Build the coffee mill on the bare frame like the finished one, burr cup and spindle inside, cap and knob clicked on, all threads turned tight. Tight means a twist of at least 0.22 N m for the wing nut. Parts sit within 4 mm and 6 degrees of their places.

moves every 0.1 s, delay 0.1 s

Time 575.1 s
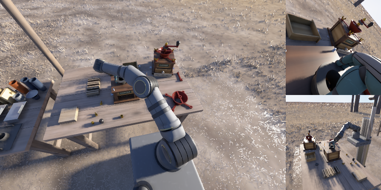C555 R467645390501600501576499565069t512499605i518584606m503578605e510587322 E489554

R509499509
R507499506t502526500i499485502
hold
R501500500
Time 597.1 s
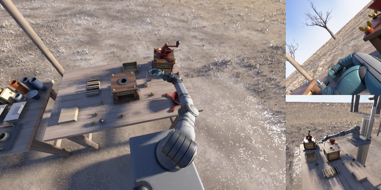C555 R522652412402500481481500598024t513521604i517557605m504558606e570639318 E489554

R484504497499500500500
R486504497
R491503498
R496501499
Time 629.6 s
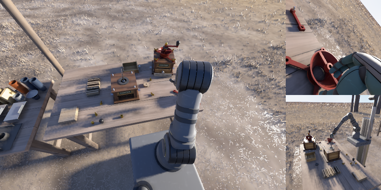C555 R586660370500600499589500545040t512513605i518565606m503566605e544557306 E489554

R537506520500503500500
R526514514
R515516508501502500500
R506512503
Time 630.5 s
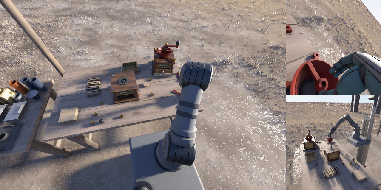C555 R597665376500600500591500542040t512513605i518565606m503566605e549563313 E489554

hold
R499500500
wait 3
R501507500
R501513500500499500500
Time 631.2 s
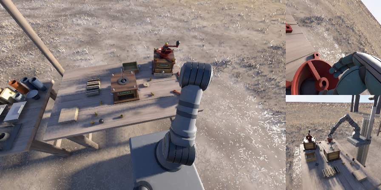C555 R597665376500600500591500542040t512513605i518565606m503566605e548563313 E489554

R501516500
R500514501
R500510500
hold
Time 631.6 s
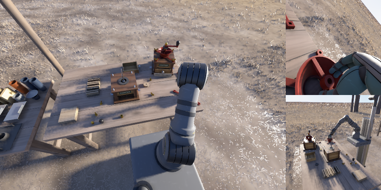C555 R597670376500600500591500542040t512513605i518565606m503566605e548566316 E489554

R500501500
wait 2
Rt502514500i500488500m500488500
Rt502515500i501487501m500484500
Ri500486500m500485500
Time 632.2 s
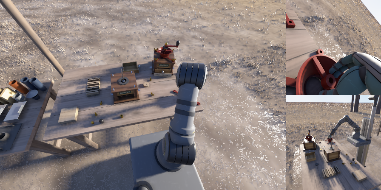C555 R597671376500600500591500542036t512515605i518563606m503564606e547566316 E489554

Rt501507499i500489499
Rt501510498i499484497m500494499
Rt501515497i499481495m501492498
Rt502519495
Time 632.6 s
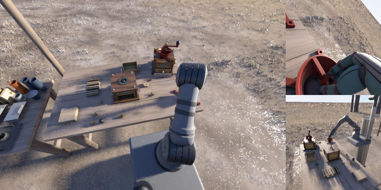C555 R597671376500600500591500542017t514523606i519553607m503552606e547566316 E489554

Rt502524492i498484495
Rt503528490
Rt502530488m500495497
hold
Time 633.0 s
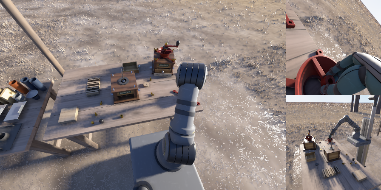C555 R597671376500600500591500542015t514523606i519552608m504551607e547566316 E489554

hold
hold
R501490500
R500481500
R500480500
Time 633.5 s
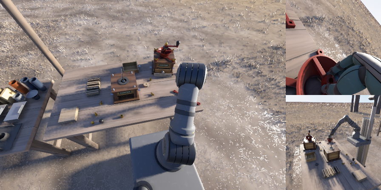C555 R597671376500600500591500542015t513525605i519553608m503552607e547566316 E489554

R500486500
R500491500
hold
hold
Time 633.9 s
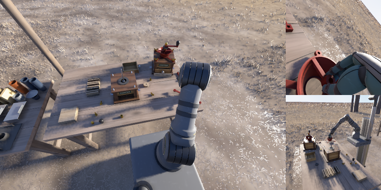C555 R597666376500600500591500542015t512526605i519554608m503553607e548563313 E489554

R498481500500495500500
R494464501500490500500
R485448502500485500500
R475443502500482499500
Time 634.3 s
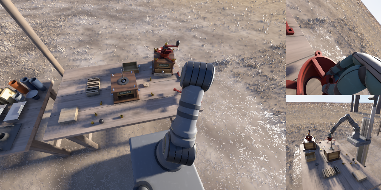C555 R595659376500600500587500549015t512526605i519554608m503553607e549558306 E489554

R465444504500480499500
R458448504500480499500
R452454505500480500500
R448458506500481500500
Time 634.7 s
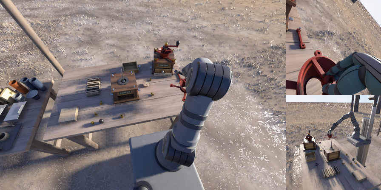C555 R583640378501600500573499568015t512526605i519554608m503554607e546550293 E489554

R445462507501481500500
R443465507501480500500
R442468506500480500500
R442469506500480501500
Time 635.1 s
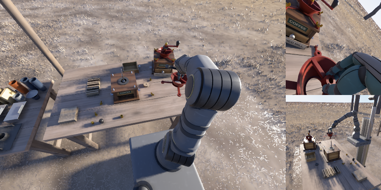C555 R567629380502600501558498582015t512526605i519554608m503554607e543548286 E489554

R441471507500480501500
R440472507501480501500
R439474507501481500500
R439476507500481500500
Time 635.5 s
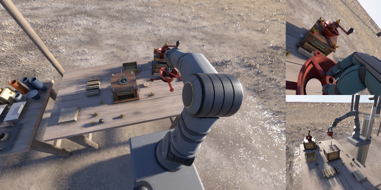C555 R546619382501600501536498593015t512526605i519554608m503554607e540546282 E489554

R439477507500481500500
R439478508500480501500
R438479507501480501500
R438480507501480501500
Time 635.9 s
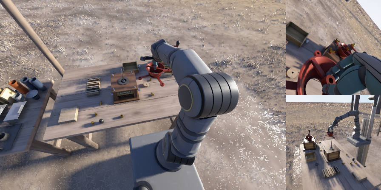C555 R524612385501600502513498599015t512526605i519554608m503554607e538547283 E489554

R438482507501480500500
R437483507501480500500
R437485507501481501500e496509526
R437486507500481501500
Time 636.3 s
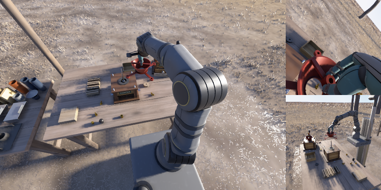C555 R502606388500600503489497599015t512526605i519554608m503554607e536548289 E489554

R438489507500481501500
R440493507501481501500
R452500505501485501500
R466507504501489501500
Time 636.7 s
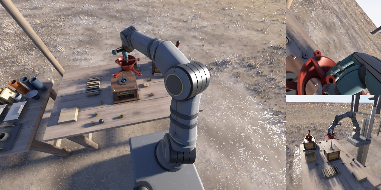C555 R479603390499600502466497594015t512526605i519554608m503554607e534553299 E489554

R483518502
R494526501500497501500
R500530500
R502528499
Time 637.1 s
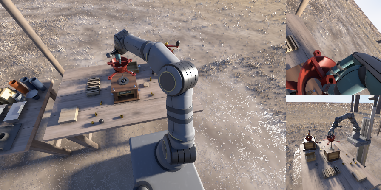C555 R470609392498600503457497590015t512526605i519554608m503554607e531556305 E489554

R502517499
hold
R501499500
hold
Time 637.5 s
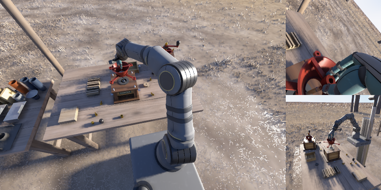C555 R470617392498600503456497590015t512526605i519554608m503554607e531557305 E489554

hold
hold
hold
R502496499
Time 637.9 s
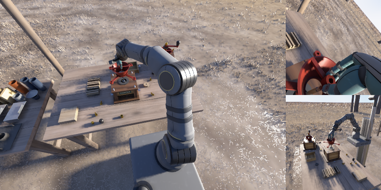C555 R470617392498600503456497590015t512526605i519554608m503554607e531557306 E489554

hold
R502496499
hold
hold
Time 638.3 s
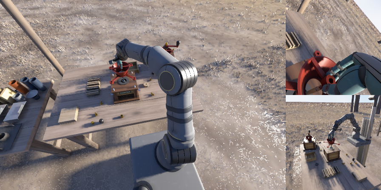C555 R471617392498600503456497590015t512526605i519554608m503554607e531557305 E489554

R503498498502501501500
R504501497503501502500
R504505497503501502500
R503509498
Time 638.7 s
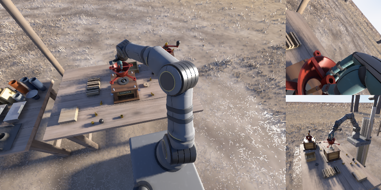C555 R471618391497600505457494590015t512526605i519554608m503554607e532556304 E489554

R502510499
R501509500
R501505500
hold
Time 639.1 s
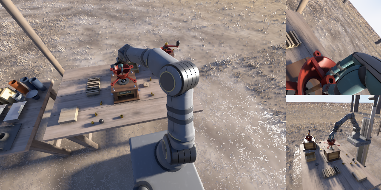C555 R472622391496600506458493590015t512526605i519554608m503554607e532556304 E489554

hold
hold
R500506499
R499514500
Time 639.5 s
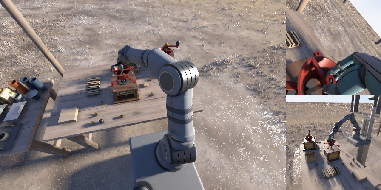C555 R472623391496600506457493590015t512526605i519554608m503554607e531556304 E489554

R498520500
R499519500
R500511499
R501504499
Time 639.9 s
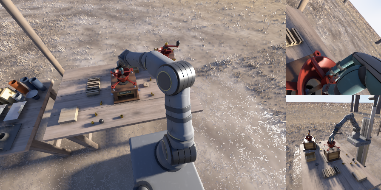C555 R471629391496600506458493590015t512526605i519554608m503554607e530558306 E489554

hold
hold
R501497500
hold
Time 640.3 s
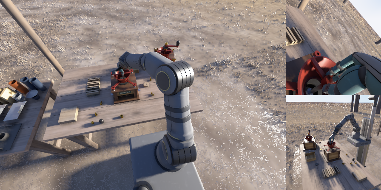C555 R471631391496600506457493590015t512526605i519554608m503554607e530558306 E489554

R501497500501501501500
hold
R501496500
R501496500500500500500
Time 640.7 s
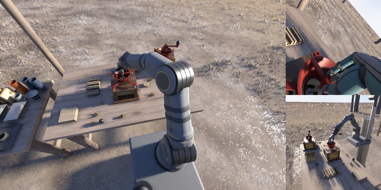C555 R471631391495600506458492591015t512526605i519554608m503554607e529558306 E489554

hold
hold
R502498500
R502499500499500500500
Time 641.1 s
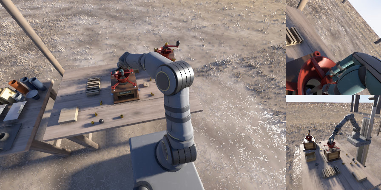C555 R471631391496600506458492591015t512526605i519554608m503554607e529558306 E489554

R502503500
R501505499
R501504499
hold
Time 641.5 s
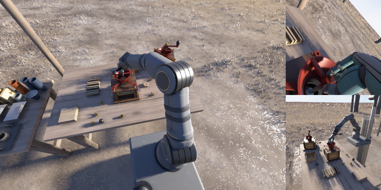C555 R471632391496600505458493591015t512526605i519554608m503554607e529558307 E489554

hold
hold
R500502500
R499506500501499501500
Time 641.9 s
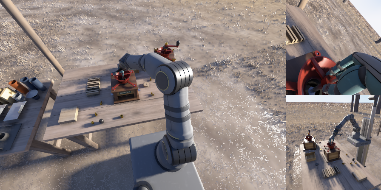C555 R471633391496600505458493591015t512526605i519554608m503554607e529559307 E489554

hold
hold
R501498499
hold
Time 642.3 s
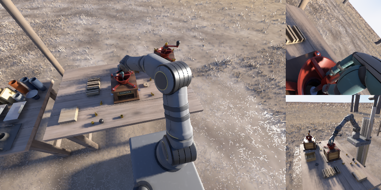C555 R471636391495600506457492590015t512526605i519554608m503554607e529559308 E489554

hold
R501499500t499502499i498487496m501493497
R501499500500501500500t500501500i499495499m500498499
Rt500501500i500501500m500501500
R501497499t501502499i500503500m500503500
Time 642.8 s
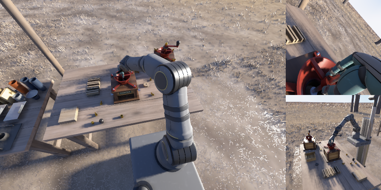C555 R470636391495600506458492590018t511522605i519552608m503553607e528559308 E489554

R501488500t501501499i500504500m500503500
R500477500t501500499i500503500m500503500
R500467500t500496500i500506499m500505500
R501465500t501491500i499509498m500508499
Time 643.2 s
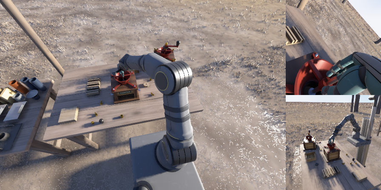C555 R470632391495600506458492591021t512523605i519556608m503556607e529558307 E489554

R501466500t501488500i499511498m500510499
R501470500500499500500t501493500i499507499m500506499
R501481500
Ri500500499
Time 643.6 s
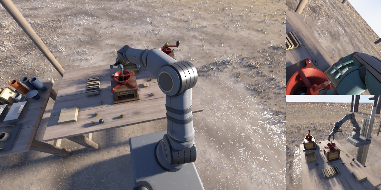C555 R470621391495600506458492590040t513513605i518566606m503566606e531556304 E489554

hold
R501499501i500499500
hold
R500499499t500504499i500498500m500496499
R495496495500496500500t500505500i500495500m500495500
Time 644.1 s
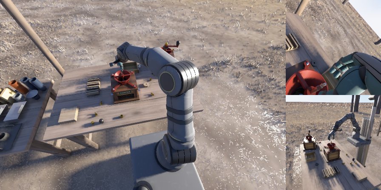C555 R470618391495600506458492590041t513513605i518566606m503566606e531556304 E489554

R489493488500491500500t501513498i499492499m500495499
R481496480500486500500t500501500i500498500m500498500
R475501472500482499500t500508499i500494499m500496499
R471508468499479499500t499497500i500501500m501500500
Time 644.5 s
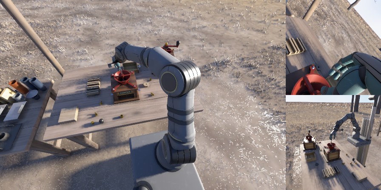C555 R466617387494600506448492585028t513520604i518560605m503561605e532555303 E489554

R469512467499478499500t500498500
R469516468499477500500t500496501m500501501
R469517468500477500500e504509514
R470519468500477500500
